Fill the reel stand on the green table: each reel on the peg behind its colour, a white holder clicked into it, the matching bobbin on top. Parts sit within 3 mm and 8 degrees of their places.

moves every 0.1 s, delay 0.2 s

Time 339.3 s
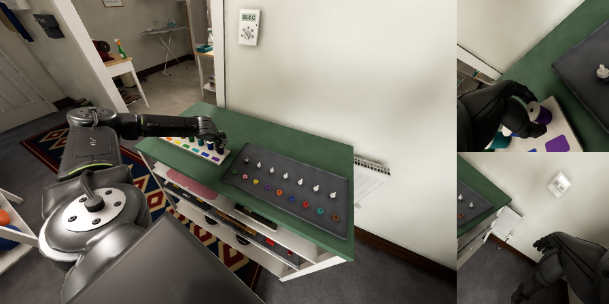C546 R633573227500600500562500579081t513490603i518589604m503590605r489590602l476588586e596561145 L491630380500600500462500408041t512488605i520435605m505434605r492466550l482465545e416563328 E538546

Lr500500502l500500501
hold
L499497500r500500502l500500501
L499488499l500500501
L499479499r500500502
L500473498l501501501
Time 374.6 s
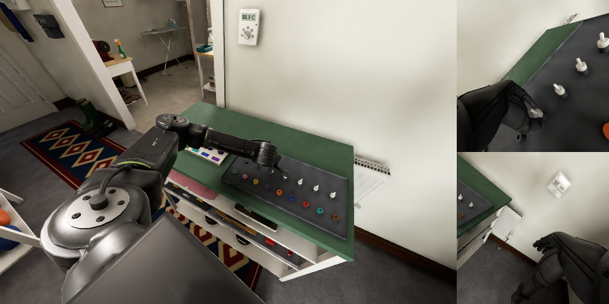C546 R633573227500600500562500579081t513490603i518589604m503590605r489590602l476588586e596562145 L547635351503600504438504421010t512476605i513443605m505464562r491466555l482467550e457576340 E538546

Lt500500499i500504500
Lt500501499i500504500
hold
Lt500493499i500503499
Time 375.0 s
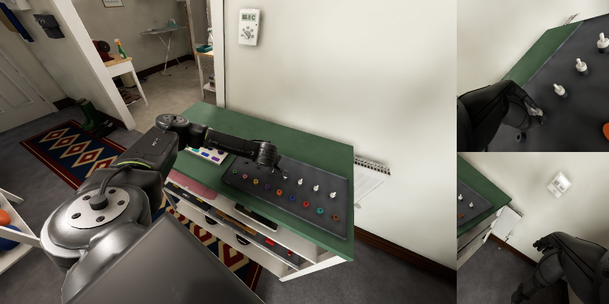C546 R633573227500600500562500579081t513490603i518589604m503590605r489590602l476588586e596562145 L547635351503600504438504421005t512473605i513447605m505464562r491466555l482467550e457576340 E538546

Lt501488497i501506497m500500498r500500498l500500498
Lt502484496i502510496m501500497
Lt502487496r500500498l501500498
L499497500m500500497r500500498l501500498
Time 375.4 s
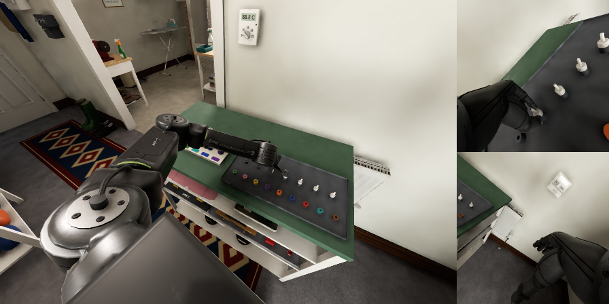C546 R633573227500600500562500579081t513490603i518589604m503590605r489590602l476588586e596562145 L547635351503600504438504421004t512473604i513448605m505464562r491466555l482467550e457576340 E538546

L499494500m500500497r500500498
L499491500r500500498l500500498
L499487500m500500497r500500498l500500498
L499479500500499500500e499487503
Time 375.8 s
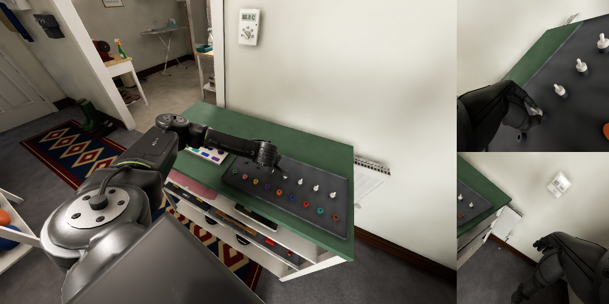C546 R633573227500600500562500579081t513490603i518589604m503590605r489590602l476588586e596562145 L547634351503600504438504421003t512472604i514449605m505464558r491466552l483467547e457576340 E538546

L498470500500497500500m500500497r500500498l500499498
L490463504500495500500
L478461510500493500500
L462470519500493500500m500499499r500499498l500499499
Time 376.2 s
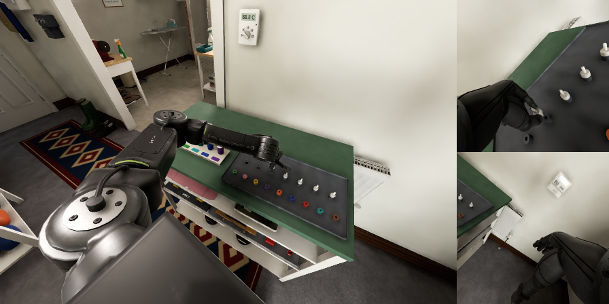C546 R633573227500600500562500579081t513490603i518589604m503590605r489590602l476588586e596562145 L547629351503600504439505421003t513472604i514448605m505464556r492466550l482467545e457572341 E538546

L450482526500493500500
L443493531500493500500
L440498532500492500500e449490487
L440500531500492500500
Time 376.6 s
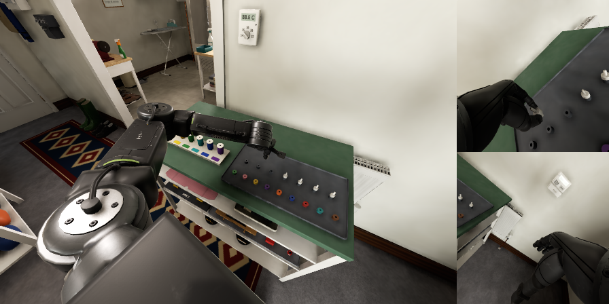C546 R633573227500600500562500579081t513490603i518589604m503590605r489590602l476588586e596562145 L539618355503600504445505417003t513472604i514448605m506463554r492465548l482466544e446567341 E538546

L440500531500492500500
L441500531500492500500
L441499531500492500500
L441500531500492501500
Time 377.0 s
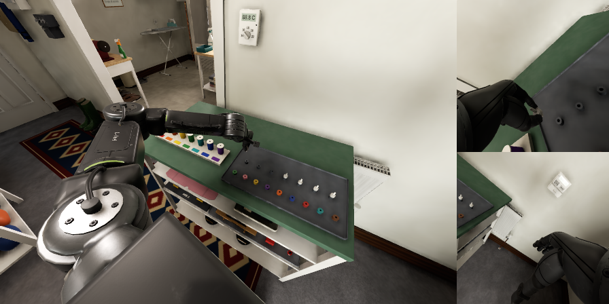C546 R633573227500600500562500579081t513490603i518589604m503590605r489590602l476588586e596562145 L517617367503600504454505412003t513472604i514448605m506463553r492465548l482465543e429564336 E538546

L441500531500492501500
L440500531500492501500
L441499530500492500500
L441499530500492500500
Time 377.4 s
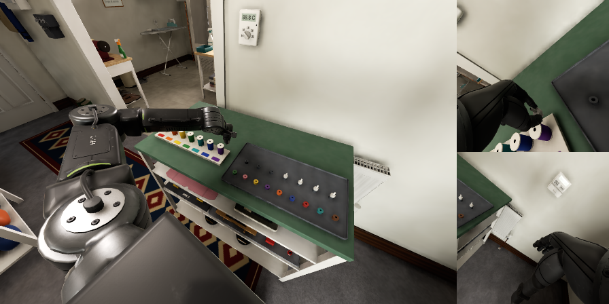C546 R633573227500600500562500579081t513490603i518589604m503590605r489590602l476588586e596562145 L497617379502600504462505408003t513472604i514448605m506463553r492465548l482465543e416562329 E538546

L441499531501492500500
L441499531501492500500
L441500531501492500500
L441500531500492500500
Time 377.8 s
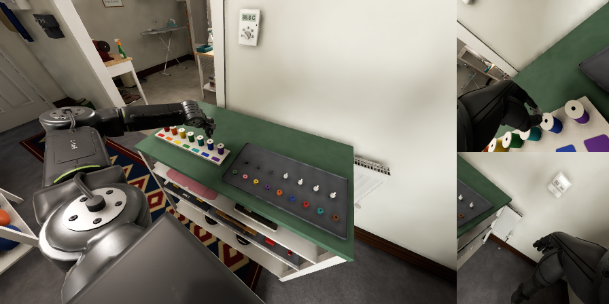C546 R633573227500600500562500579081t513490603i518589604m503590605r489590602l476588586e596562145 L476617390502600504471504404003t513472604i514448605m506463553r492465548l482465543e408560322 E538546

L441499531500492500500
L444499529500493501500
L448501526501493501500
L459502521501495501500
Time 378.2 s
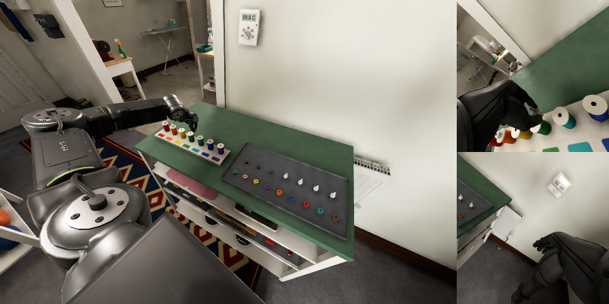C546 R633573227500600500562500579081t513490603i518589604m503590605r489590602l476588586e596562145 L456617401502600504480504402003t513472604i514448605m506463553r492465548l482465543e405558319 E538546

L469503515501496500500
L483502508
hold
L498500500
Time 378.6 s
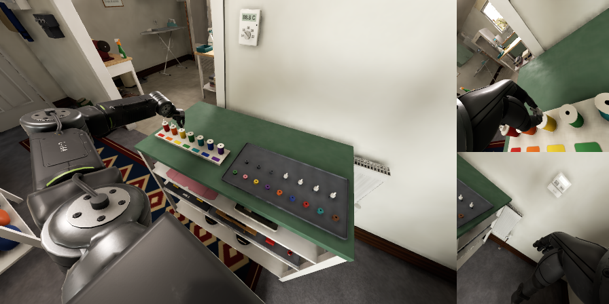C546 R633573227500600500562500579081t513490603i518589604m503590605r489590602l476588586e596562145 L442618409501600504486504401003t513472604i514448605m506463553r492465548l482465543e405559318 E538546

hold
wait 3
L501499499
L501499498
hold
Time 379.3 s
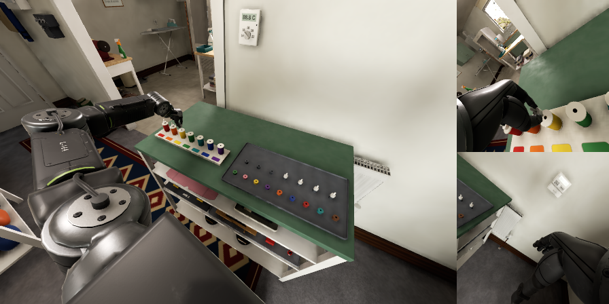C546 R633573227500600500562500579081t513490603i518589604m503590605r489590602l476588586e596562145 L439619410501600505487505401003t513472604i514448605m506463553r492465548l482465543e405559319 E538546

hold
hold
L499502498t503489497m500499499r500499499l500499499
L499505498
L499507498
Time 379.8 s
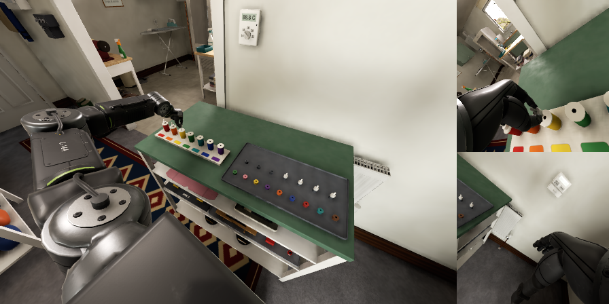C546 R633573227500600500562500579081t513490603i518589604m503590605r489590602l476588586e596562145 L439619410501600505487505401003t513472604i514448605m506463553r492465548l482465543e405559319 E538546

L499507498
L500506499
L500505499
L500505499
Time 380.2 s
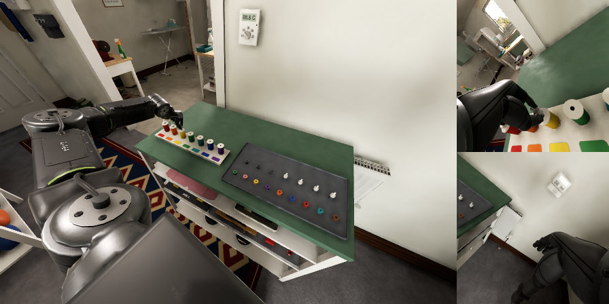C546 R633573227500600500562500579081t513490603i518589604m503590605r489590602l476588586e596562145 L439621410501600505487505401004t514472604i514448605m506462552r492464547l481464542e405559319 E538546

L499505499t500489496
L499505499
hold
hold
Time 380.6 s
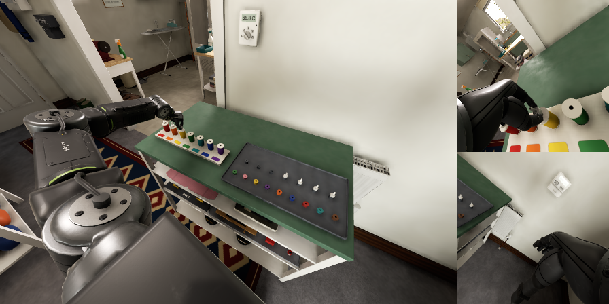C546 R633573227500600500562500579081t513490603i518589604m503590605r489590602l476588586e596562146 L439621410501600505487505401003t514471604i514448605m506462552r492464547l481464542e405559319 E538546

L500500500
L500495500
L499492500
L499491499
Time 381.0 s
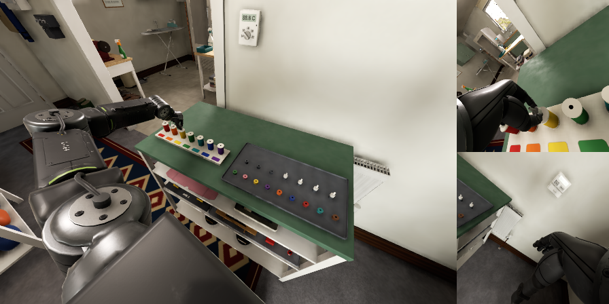C546 R633573227500600500562500579081t513490603i518589604m503590605r489590602l476588586e596562145 L439622410501600505488505401003t513471604i513448605m506462552r492464547l481464542e405559319 E538546

L499492499
hold
hold
hold
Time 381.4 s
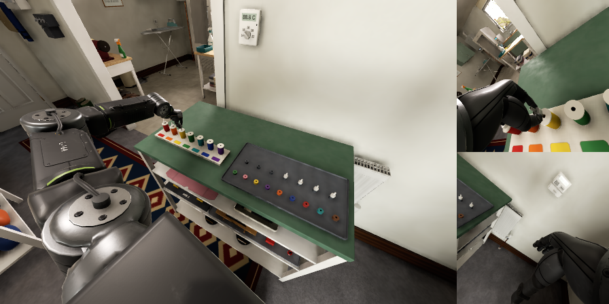C546 R633573227500600500562500579081t513490603i518589604m503590605r489590602l476588586e596562145 L439619410501600505487505401003t513471604i514448605m506462552r492464547l481464542e404559318 E538546

Lt501490497i502512496
L500500499
L499502498
L499505499
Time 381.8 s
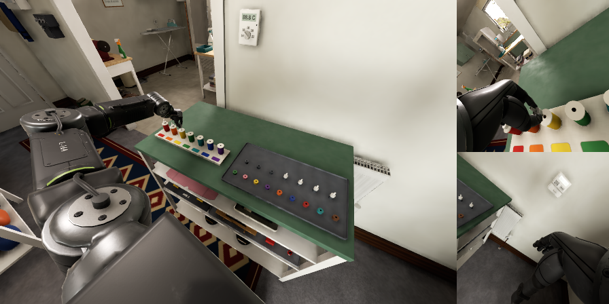C546 R633573227500600500562500579081t513490603i518589604m503590605r489590602l476588586e596562145 L439619410501600505487505401003t513471604i514448605m506462552r492464547l481464542e404559318 E538546

L499507499
L500507499
L499506499
L499505499
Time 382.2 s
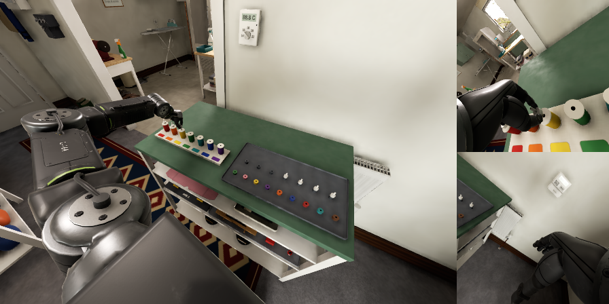C546 R633573227500600500562500579081t513490603i518589604m503590605r489590602l476588586e596562145 L439620410501600505487505401004t513471604i514448605m506462552r492464547l481464542e405559319 E538546

L499504499
L500504499
hold
hold
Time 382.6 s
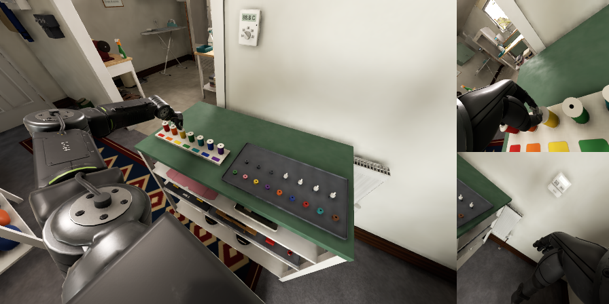C546 R633573227500600500562500579081t513490603i518589604m503590605r489590602l476588586e596562145 L439622410501600505487505401001t513470604i515451604m506462552r492464547l481464542e405559319 E538546

hold
L499504500t503488496i501511496
L498506500t504483493i502516493
L498508501t504482493i502517493
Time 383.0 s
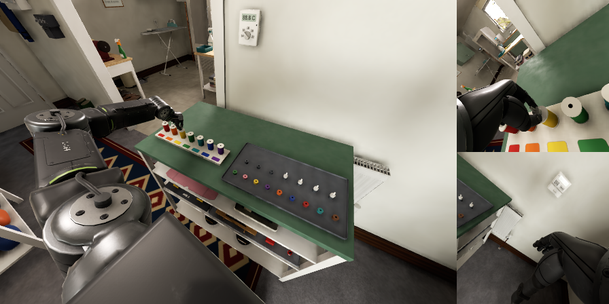C546 R633573227500600500562500579081t513490603i518589604m503590605r489590602l476588586e596562145 L439623410501600505487505401001t513470604i515450604m506462552r492464547l481464542e405559319 E538546

L498507501
L499507501
L499507500i500518492
hold
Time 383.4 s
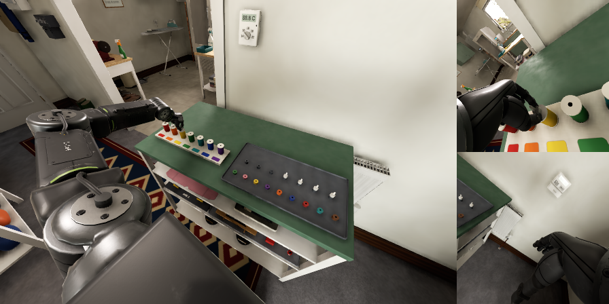C546 R633573227500600500562500579081t513490603i518589604m503590605r489590602l476588586e596562146 L438624410501600505488505401001t513469603i517450605m506462552r492464547l481464542e405560320 E538546

L499506501
L499506501
hold
hold
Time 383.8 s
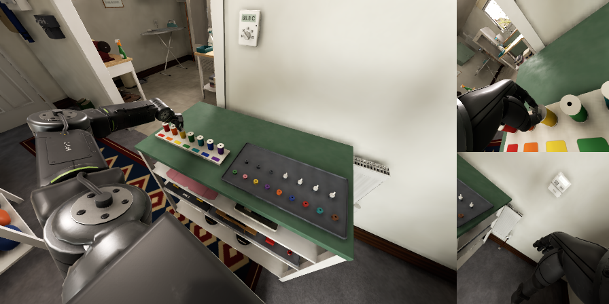C546 R633573227500600500562500579081t513490603i518589604m503590605r489590602l476588586e596562146 L438624410501600505488505401001t513470603i515449605m506462552r492464547l481464542e405560320 E538546

Lt502491497i500510496
Lt501500500i500501500
Lt500501500i501500500
Lt500502500i501500500
Lt500503500i500499499
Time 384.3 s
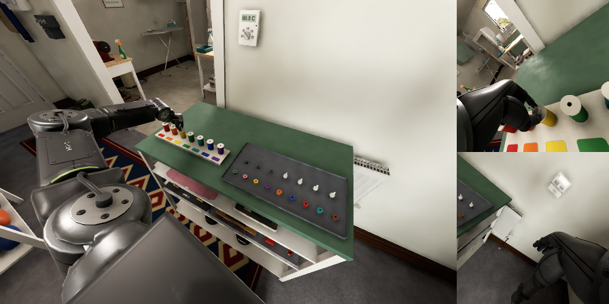C546 R633573227500600500562500579081t513490603i518589604m503590605r489590602l476588586e596562146 L438624410501600505487505401003t512470603i514447605m506462552r492464547l481464542e405560320 E538546

Lt500504501i500498500
L499505500t500510501i499494500m500501504r500500502l500501503
Lt500512502i498493500m500501505r500501503
Lt500514502i497493500r500502506l500501504
Lt500514502i498499500m500500505l501502504
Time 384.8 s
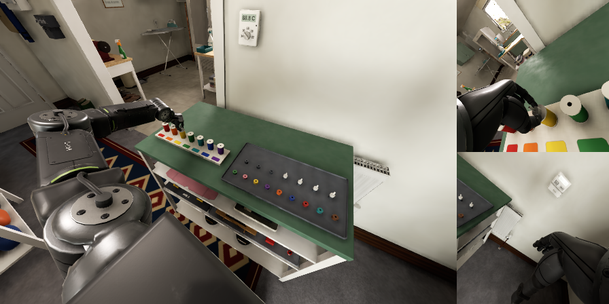C546 R633573227500600500562500579081t513490603i518589604m503590605r489590602l476588586e596562146 L438624410501600505488505401005t512471603i515444605m506462553r492464547l481465543e405560320 E538546

Lt500514502m500500505r500500503
Lt500507501r500500503l501501502
L499494499t500498500r500500502l500500501
L499483498500501500500t500494500i500501500m500500501l500500502
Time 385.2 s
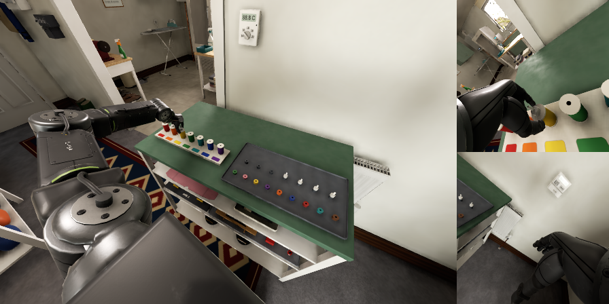C546 R633573227500600500562500579081t513490603i518589604m503590605r489590602l476588586e596562145 L438626410501600504487504401020t512484604i512439605m506463560r492466553l482467548e406560320 E538546

L506473495500503500500r500500501
L518469489500505500500
L533473482500506500500
L546482475500507500500
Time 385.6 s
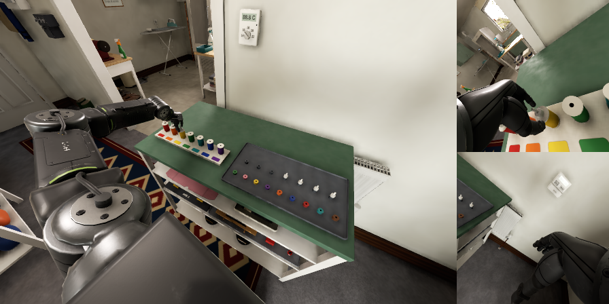C546 R633573227500600500562500579081t513490603i518589604m503590605r489590602l476588586e596562145 L439621409501600504486504401017t512482604i513440605m506463562r492466555l482467550e405559319 E538546

L554490470500507500500
L558496468500508500500
L559498467500508499500
L559499467500508499500
